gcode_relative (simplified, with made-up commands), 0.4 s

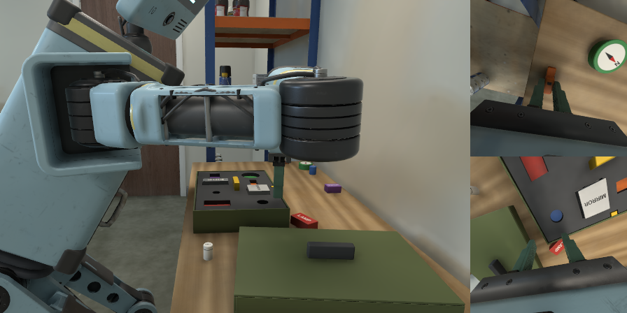R 421 -166 99, 0 0 -100, 41 91 0, 51. L 681 378 25, 0 -1 -100, -13 -99 1, 17. Base. Camera 119 -815 341, 29 93 -23, 96 -29 1

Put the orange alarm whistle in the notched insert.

T2 G91 G1 X-4.9 Y-6.3 Z20.5 A0.0 B0.1 C-2.0 S14.6
